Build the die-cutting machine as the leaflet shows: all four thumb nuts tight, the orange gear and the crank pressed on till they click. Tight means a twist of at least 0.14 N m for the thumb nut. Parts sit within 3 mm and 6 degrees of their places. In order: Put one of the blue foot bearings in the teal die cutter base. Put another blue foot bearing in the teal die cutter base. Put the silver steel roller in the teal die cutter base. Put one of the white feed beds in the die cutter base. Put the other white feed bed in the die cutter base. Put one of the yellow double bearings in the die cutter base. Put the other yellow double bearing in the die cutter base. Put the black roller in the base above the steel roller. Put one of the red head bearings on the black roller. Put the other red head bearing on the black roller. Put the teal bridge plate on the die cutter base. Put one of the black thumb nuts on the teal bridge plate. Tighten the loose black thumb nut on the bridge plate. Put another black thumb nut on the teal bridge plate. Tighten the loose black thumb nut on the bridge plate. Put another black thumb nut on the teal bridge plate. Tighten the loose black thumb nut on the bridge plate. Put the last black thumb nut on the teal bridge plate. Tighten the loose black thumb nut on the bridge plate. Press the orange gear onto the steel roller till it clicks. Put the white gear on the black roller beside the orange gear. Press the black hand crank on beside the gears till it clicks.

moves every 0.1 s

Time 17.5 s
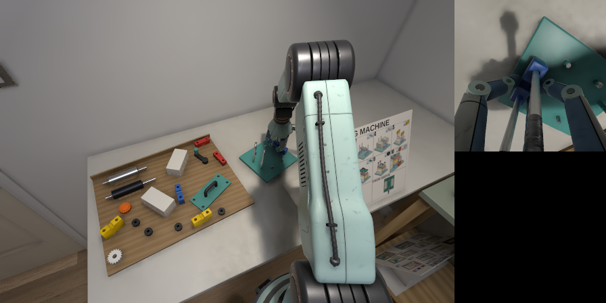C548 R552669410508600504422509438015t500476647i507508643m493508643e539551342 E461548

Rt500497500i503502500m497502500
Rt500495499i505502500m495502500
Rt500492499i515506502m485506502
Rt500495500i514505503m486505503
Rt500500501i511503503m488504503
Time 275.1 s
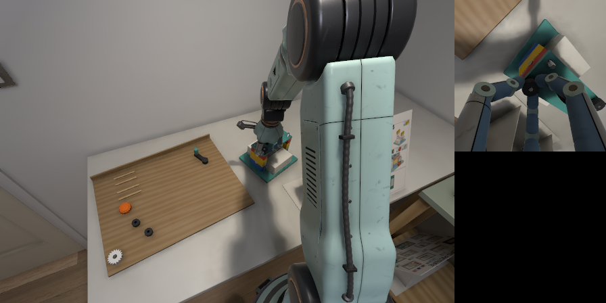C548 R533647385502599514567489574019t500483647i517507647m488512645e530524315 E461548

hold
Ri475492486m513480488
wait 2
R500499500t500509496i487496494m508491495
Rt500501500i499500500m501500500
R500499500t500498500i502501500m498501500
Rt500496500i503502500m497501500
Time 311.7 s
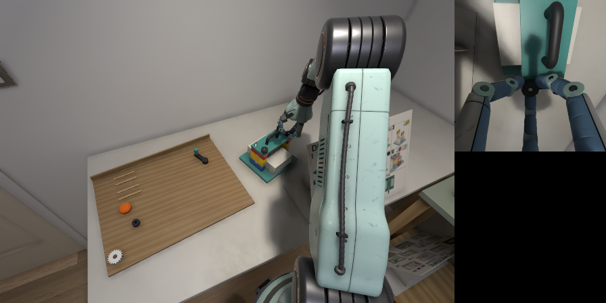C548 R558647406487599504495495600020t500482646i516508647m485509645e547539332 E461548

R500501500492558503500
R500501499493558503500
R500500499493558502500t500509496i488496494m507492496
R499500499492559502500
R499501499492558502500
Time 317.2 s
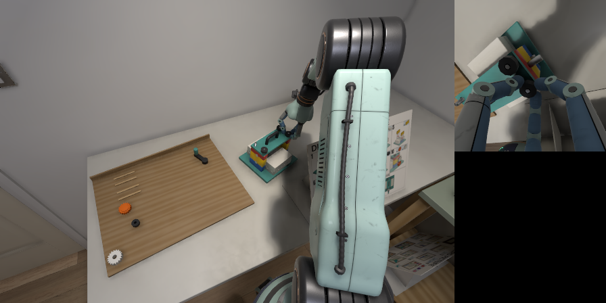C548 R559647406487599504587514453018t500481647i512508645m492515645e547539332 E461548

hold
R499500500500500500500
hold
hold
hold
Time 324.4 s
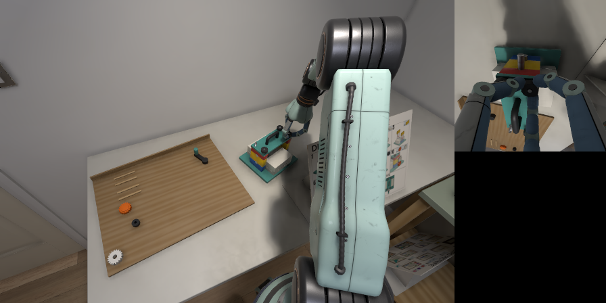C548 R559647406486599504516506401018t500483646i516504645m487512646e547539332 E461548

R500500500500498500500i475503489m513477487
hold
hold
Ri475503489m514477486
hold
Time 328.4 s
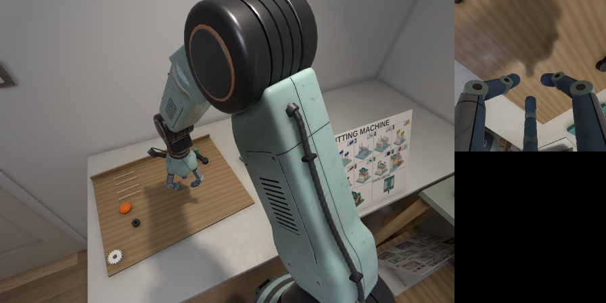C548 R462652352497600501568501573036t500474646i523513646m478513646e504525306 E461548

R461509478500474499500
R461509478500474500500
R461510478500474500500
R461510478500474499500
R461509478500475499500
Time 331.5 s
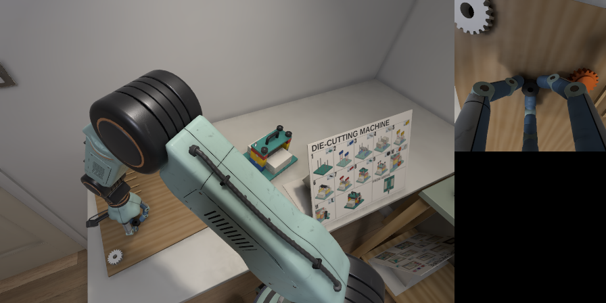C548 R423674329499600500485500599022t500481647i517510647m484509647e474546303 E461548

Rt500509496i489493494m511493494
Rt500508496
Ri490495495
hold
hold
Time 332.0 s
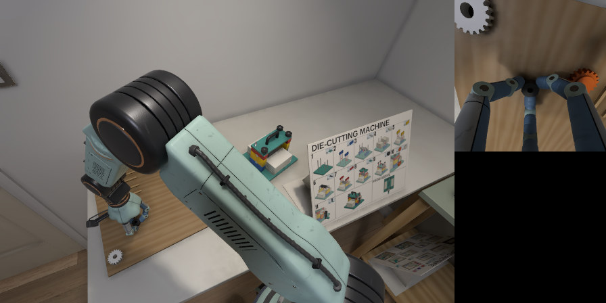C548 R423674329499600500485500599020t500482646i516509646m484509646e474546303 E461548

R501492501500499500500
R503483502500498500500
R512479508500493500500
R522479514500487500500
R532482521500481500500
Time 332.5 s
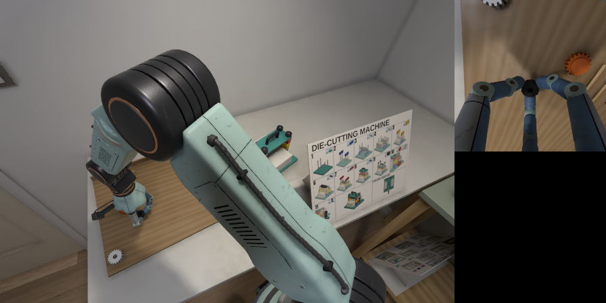C548 R430665334499600500471500596020t500482646i516509646m484509646e480540303 E461548

R537487524500477499500
R540489525500476499500
R540489525500476499500
R540488526500475499500
R539489526500475499500
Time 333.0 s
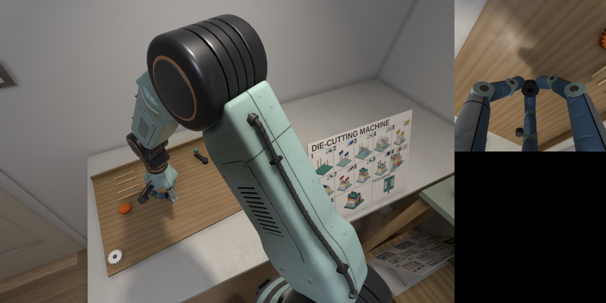C548 R452659347499600500432500573020t500482646i516509646m484509646e493532307 E461548

R540489525500476499500
R540489525500476499500
R540489526500475500500
R540489526500475500500
R540489525500476499500
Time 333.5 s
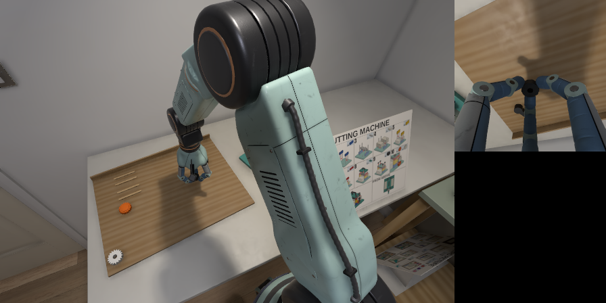C548 R474653361499600500406499535020t500482646i516509646m484509646e505528310 E461548

R539489525500476499500
R539489526500475499500
R540489526501475499500
R540489526501475499500
R539489526500476500500
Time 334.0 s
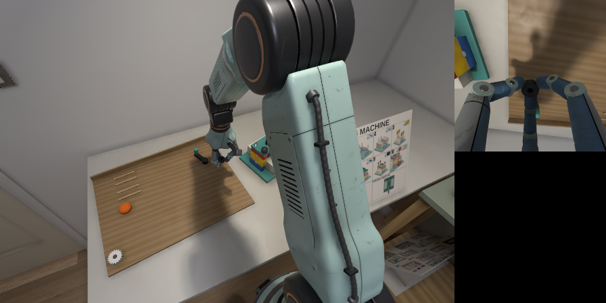C548 R496646375500600500401500489020t500482646i516509646m484509646e515526313 E461548

R539489525500476500500
R540489526500475499500
R540489525500475499500
R539490525500476499500
R536491523501478499500
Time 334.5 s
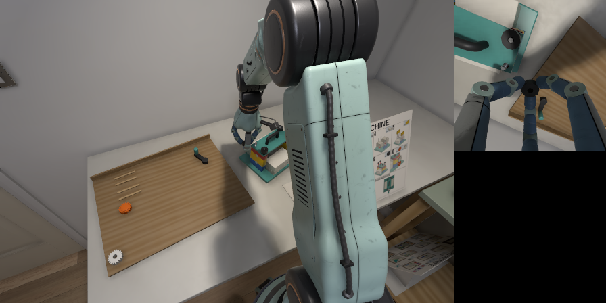C548 R517641389500600500415500447020t500482646i516509646m484509646e524527318 E461548

R531492520501481500500
R521497514500487500500
R512502508500493499500
R505503503500497499500
Ri491496496
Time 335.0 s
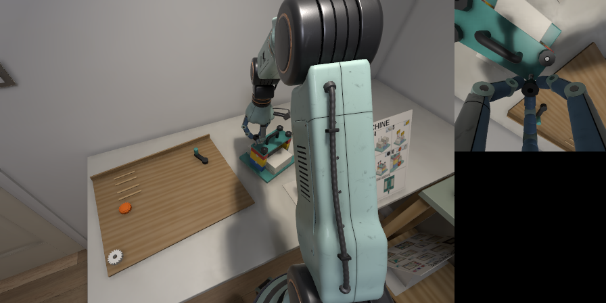C548 R526640394500600500426500433020t500482646i516509646m484509646e528529322 E461548

hold
hold
R500501500501500500500
R500503500501500501500
R500504499501500502500
R500504499
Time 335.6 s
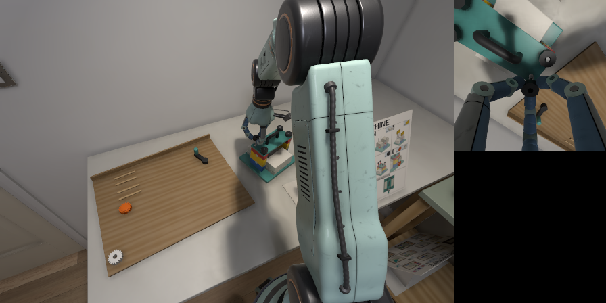C548 R526641394499600501426500433020t500482646i516509646m484509646e528529322 E461548

R500504499500500501500
R500505499500500501500
R500506500
R500505500
R500505500
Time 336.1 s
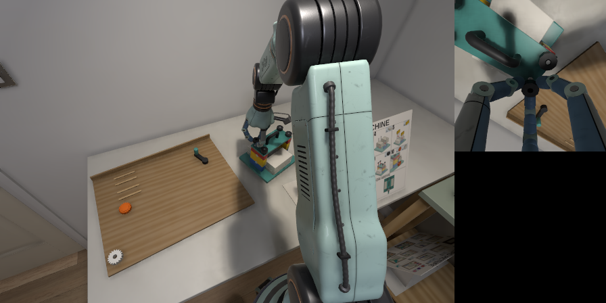C548 R526644393498600501426499433020t500482646i516509646m484509646e529530323 E461548

R500505500
R500505500
R500505500
R500504500
hold
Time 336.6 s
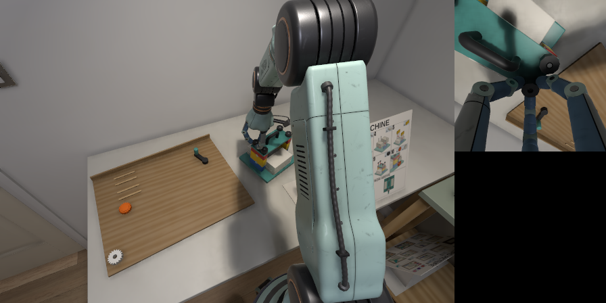C548 R526646394498600501426499433020t500482646i516509646m484509646e528531324 E461548

hold
R498502500499523497500
R497502500498547493500
R498502500499556492500
R498502500501556493500
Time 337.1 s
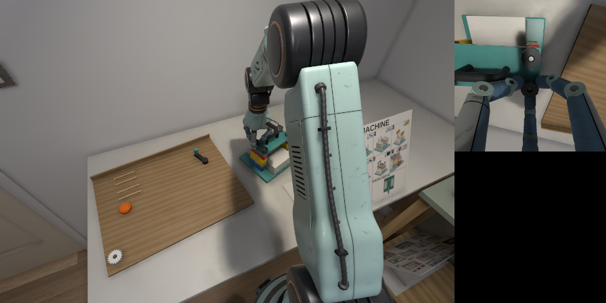C548 R525646393506600499401506492020t500481646i516508646m485508646e526532325 E461548

R499502500503555493500
R499502500504556493500
R499502500506556494500
R499501500507557495500t500509496i491498497
R500501500507557497500
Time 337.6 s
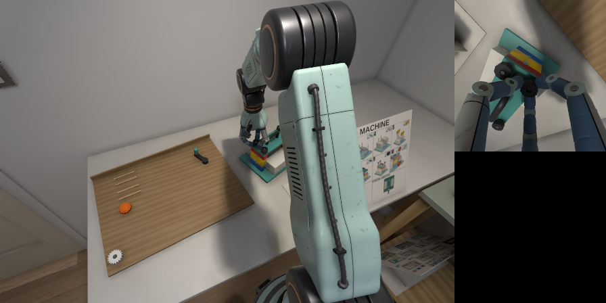C548 R525646394514599497443510582020t500481646i515508645m484508646e524533326 E461548

R500502500507556498500
R500501500508556498500
R500501500508556497500
R500501500507556497500
R500501500507555498500
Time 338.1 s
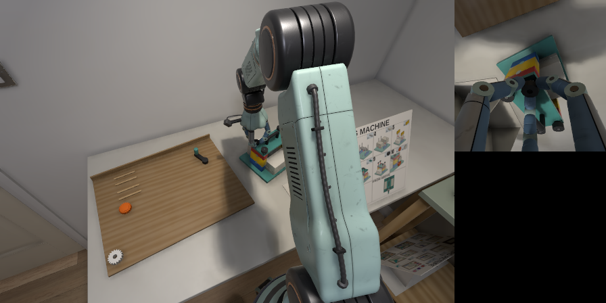C548 R525646394514599496542498591020t500482645i515509645m484509647e524534326 E461548

R500502500508555498500
R500501500508556497500
R500501500507555497500
R500502500507555498500t500506497m511492493
R501501500508556498500
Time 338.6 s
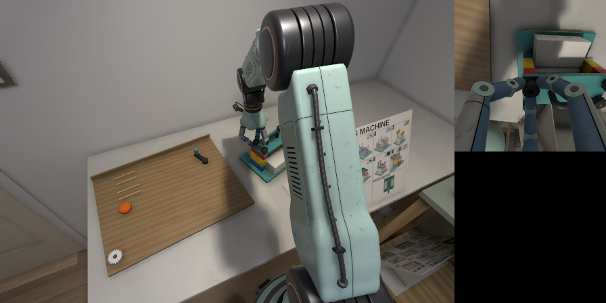C548 R525646394513599495599487508020t500484645i515510646m484510646e524534326 E461548

R501501500508555497500
R500501500507556497500
R500501500507556497500t500504499i493497497m508494496
R500501499508556497500t500501500i497499499m503498499
R500501499507551497500t500499500i501501500m499500500
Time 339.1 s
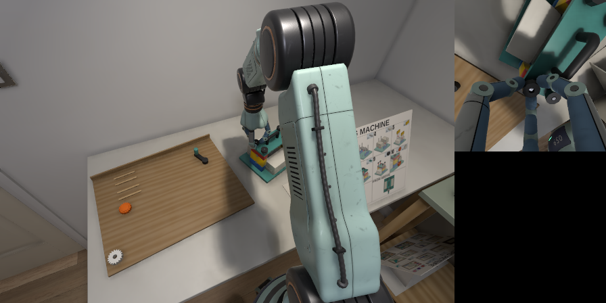C548 R525646394513599496556489418021t500482645i517509647m485510646e524534326 E461548

R500501499504532499500t500498500m498500501
R500501500502512500500m498500500
hold
hold
R499496500499492500500i499500499
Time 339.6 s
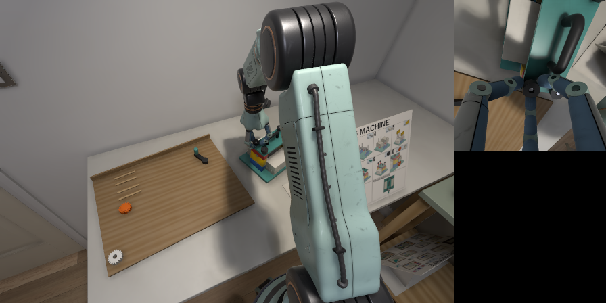C548 R525647394513599496540491409025t500481645i518511647m483511646e524534326 E461548

R499493500497482500500
R499493500495465501500
R499496500493450502500i498499499
R500498500492443503500
R500499501492442503500t500501500i499500500
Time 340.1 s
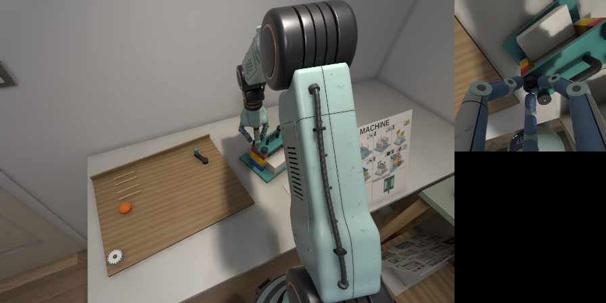C548 R525644394513599495593486467024t500481645i517511646m483511646e524533325 E461548

R500500501492442503500i500499500
R500500500492441502500i501500500m499501500
R500500500492442502500t500499500
R500500500492442502500
R500501500492442503500t500498501
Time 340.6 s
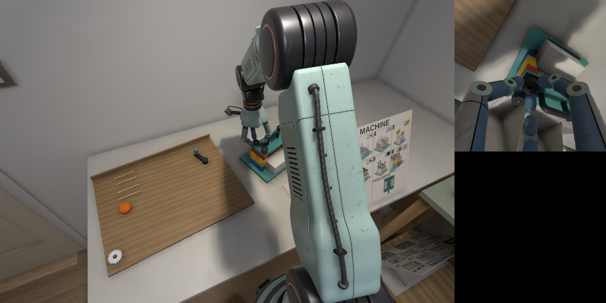C548 R525644394514599496571492570025t500481645i518511646m482511646e524533325 E461548

R500500500492443503500t500498501i501500500m499500500
R500500500492442502500
R500500500491442502500
R500500500491443502500t500499501
R500500500492442503500m499500501
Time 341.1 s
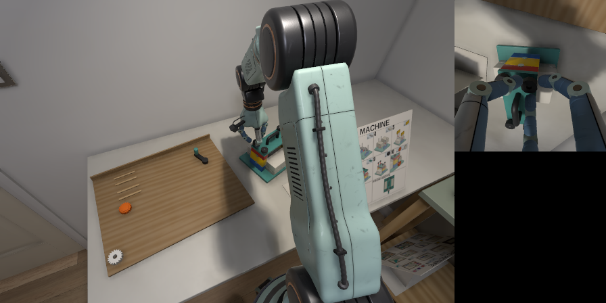C548 R525644394514599496471508596028t500478647i519511646m481511646e524533325 E461548

R500500500492441503500
R500500499492442502500
R500500500492442502500
R500500500492443502500
R500500500492442502500
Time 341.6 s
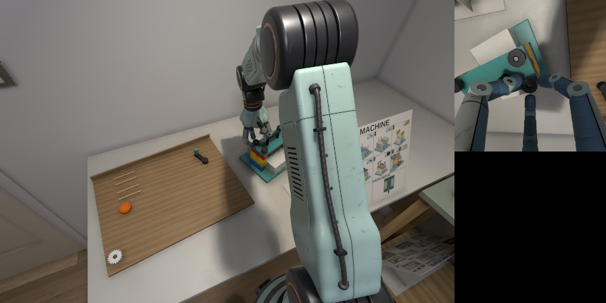C548 R525644394514599497402514517028t500478647i519511646m480511647e524533325 E461548

R500500500492442503500
R500500500492442503500
R500500500492443502500
R500502500492442502500
R501504500492442502500t500506500i497498501m505497500
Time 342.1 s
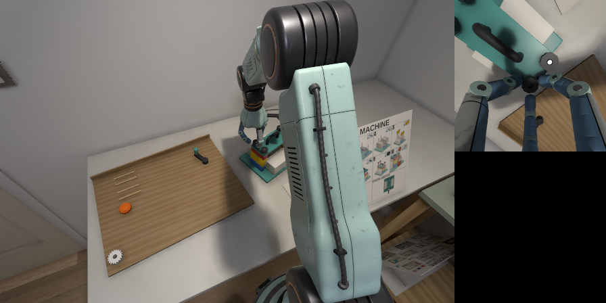C548 R525645394513599496440505420028t500478647i519511646m480511647e524533325 E461548

R501505500492442502500
R501505500492446502500t500506499i496498500m505497499
R500504500495466502500t500500499i500499499m505497499
R500502499t500504498i496497498m504498498
R500501499500498500500t500507497i492495496m508496496
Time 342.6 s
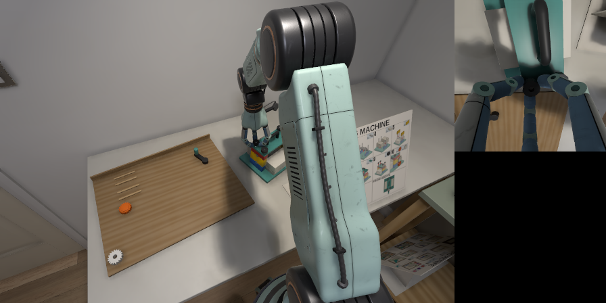C548 R525646394513599496499496400022t500481647i518510647m485508647e524534326 E461548

Rt500511496i488493495m510496495
R500500500501504500500t500509497i491495496m508497497
R500500500503523499500i490495496m508497497
R500500499506544498500t500509496i489494495m509495496
R500501499507553498500i490495496m508495496
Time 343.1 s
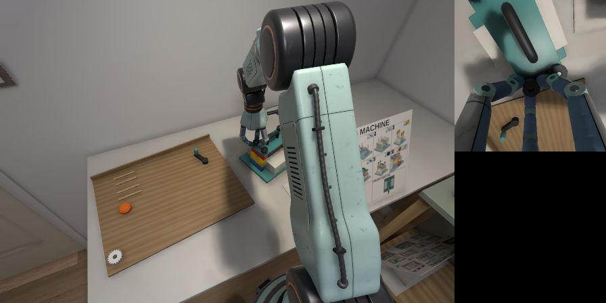C548 R525646394513599496457502410020t500482647i517509647m485508646e524534326 E461548

R500501499508556498500i489495495m509495496
R500500499508556497500t500511495i488495494m510495495
R500500499507555497500
R500500499507555498500i488495495m511495495
R499500499508556498500i489496496
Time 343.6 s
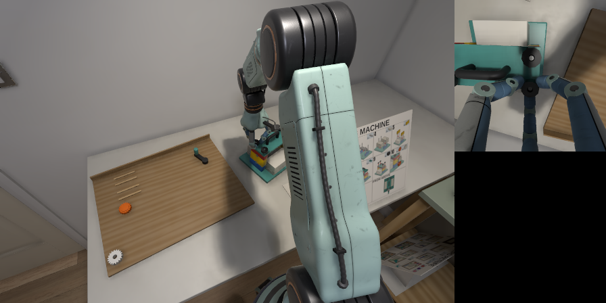C548 R525646393513599496401513492020t500482647i516508646m485508646e524534326 E461548

R499500499508555497500
R499500500508556497500
R499500500508555498500
R499501500508555498500t500512495m512493494
R500501500507556497500
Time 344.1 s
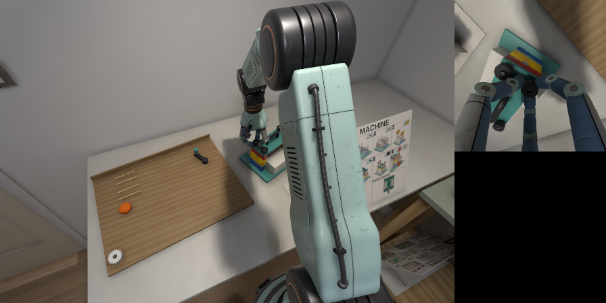C548 R525646393513599497444510582020t500482647i515508646m484509647e524533326 E461548

R500501500507555497500
R499501501508555497500
R500501501508556498500
R500501501508555498500i491497497
R500501500508555497500
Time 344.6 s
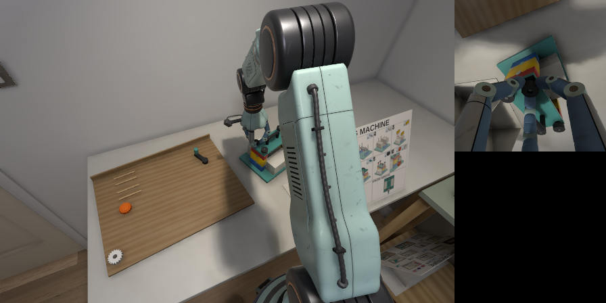C548 R525646394514599496543498590020t500483647i515509646m484509648e524534326 E461548

R500501500508555497500m513491492
R500501501508556497500
R501501501507555497500
R501501500507555498500
R501501500508555498500
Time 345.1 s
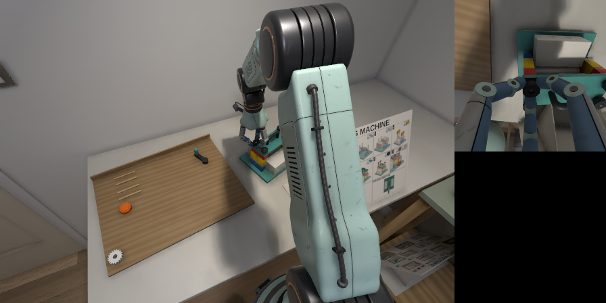C548 R525647394513599495599488507020t500484646i515510646m484510648e524534326 E461548

R501501500508555497500
R501501499507555497500
R501501499507555497500t500506497i492497497m510492494
R501501499507555497500t500502499i497499499m503497499
R500501499507552497500t500499500i500501500m499500500
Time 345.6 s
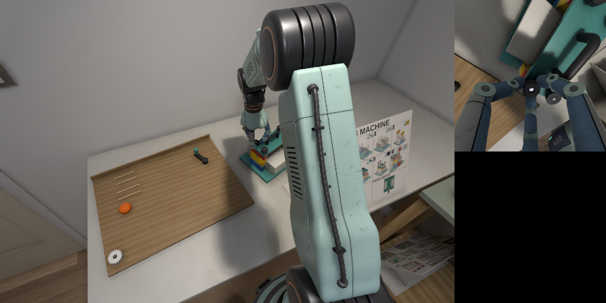C548 R525647394513599496556489418021t500483646i517509647m484510647e524534326 E461548

R500501499504532498500t500497500i502502499m496502500
R500501499501511499500t500496500i503503499m495502500
R500500499500502500500
R500500500m498501500
R500499500500498500500i499500500
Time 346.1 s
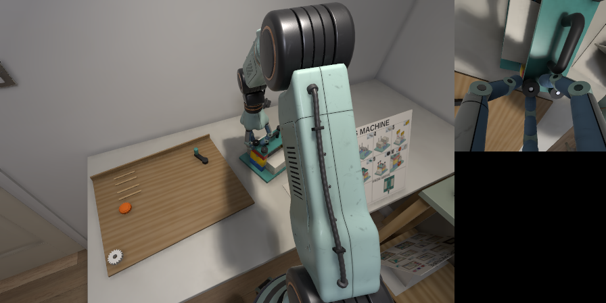C548 R525647393513599495539491409030t500479646i520512646m480512647e524534326 E461548

R499497501499492500500i499500500m500499499
R499494501498483501500t500499500m501499499
R499495500495466502500
R500496500493450502500
R500498500492443502500i500499500
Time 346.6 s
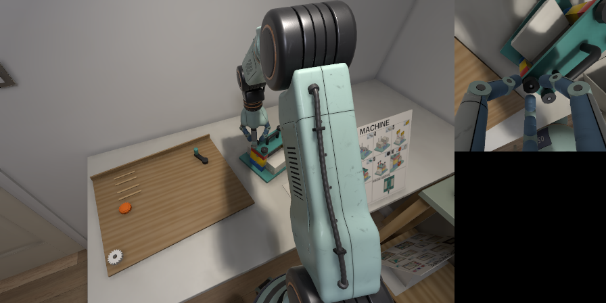C548 R525644394513599495584486448029t500478646i519512646m480511647e524533326 E461548

R500499500492443503500
R500500500492442503500
R500500500492442503500
R500500500492442502500
R500500500492443502500
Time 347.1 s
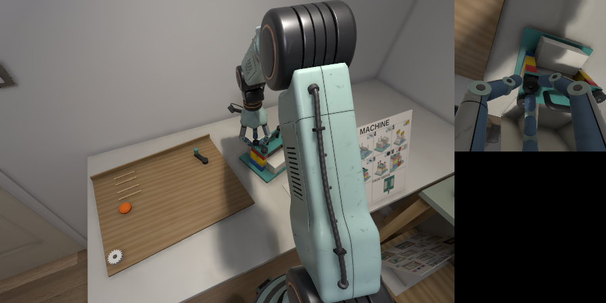C548 R525644394514599496585490552029t500478646i519511646m480511647e524533325 E461548

R500500500492442503500
R500500500492442503500
R500500500492442502500
R500500500492442502500
R500500500491442503500
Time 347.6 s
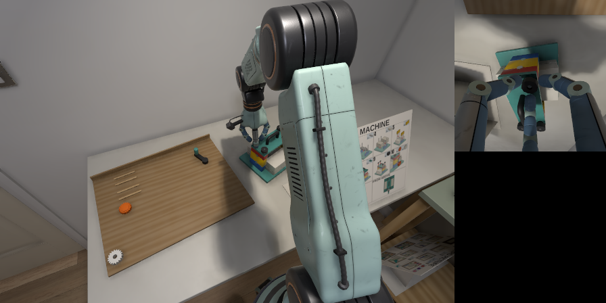C548 R525644394514599496492505600029t500478646i519511646m480511647e524533325 E461548

R500500500491442503500
R500500500492442502500
R500500500492442502500
R500500500492442502500
R500500500492443503500
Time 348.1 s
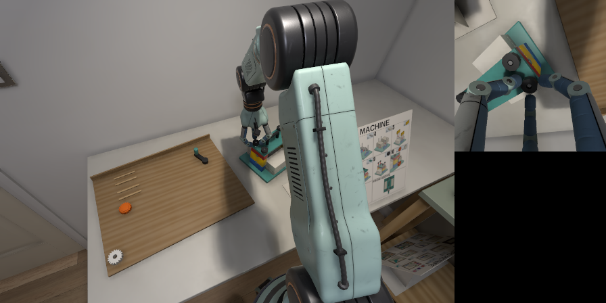C548 R525644394514599497408514538029t500478646i519511646m480511647e524533325 E461548

R500500500492442503500
R500500500492442502500
R500500500492443502500
R500500500492443503500
R500502500492442503500
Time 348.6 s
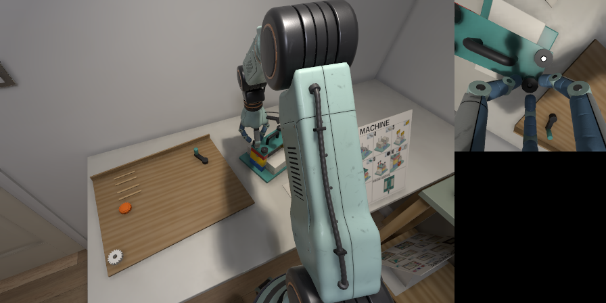C548 R525645394513599496424507435029t500478646i519511646m480511647e524533325 E461548

R501504500492442502500t500505500i496498500m504498500
R501505500492442502500
R501505500493446502500t500505500i496498500m504498500
R500504500496466502500t500499500i501500500m504497500
Rt500501499i499499499m501499499
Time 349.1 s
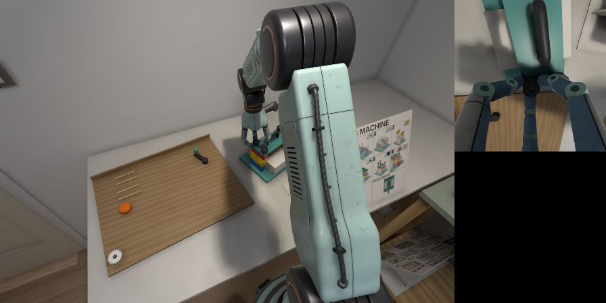C548 R525647394513599496499496400023t500481647i518510647m484509647e524534326 E461548

Rt500505498i494496498m505498498
R501500500500500500500t500509496i490494495m509496495
Rt500507497i491495496m508496496
R500500500
R500500500500504500500m508496496
R500500500503523499500t500507498i491495496
R500500500506544498500
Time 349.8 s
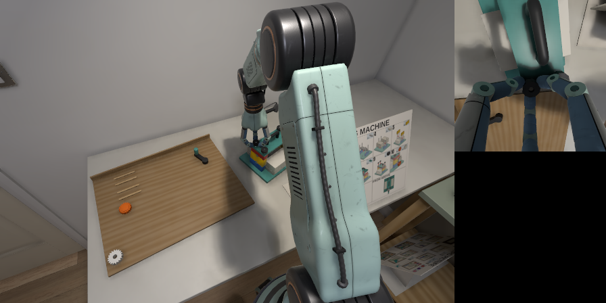C548 R525647394512599496484498401020t500482646i517510646m485508646e524534326 E461548

R500500499507553497500t500507497i490495495m509495496
R500500499507555497500t500509496i489494495m510495496
R500500499508555498500
R500500499508555498500i489495495
R500500499508556497500
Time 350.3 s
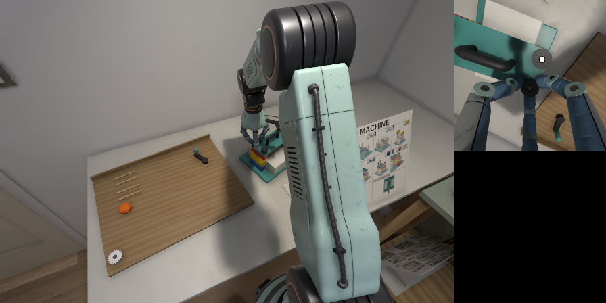C548 R525647394513599497408511462020t500482647i516509646m485508646e524534326 E461548

R500500499507555497500
R500500499507555498500
R500500499508556498500
R499500499508556497500t500510495i491496496
R499500500507555497500
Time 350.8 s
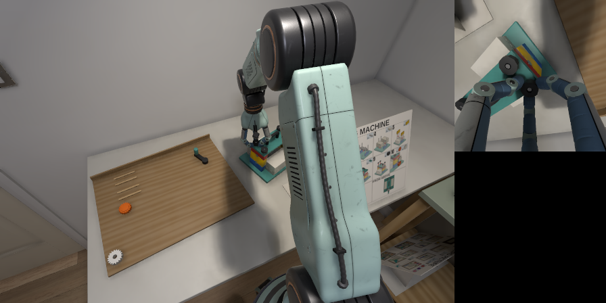C548 R525647394513599497422513561020t500482647i515509645m484507647e524534326 E461548

R499500500507555498500i492495497m512496494
R499500500508555498500
R499500500508555497500
R499500500507555497500
R499500500508555497500
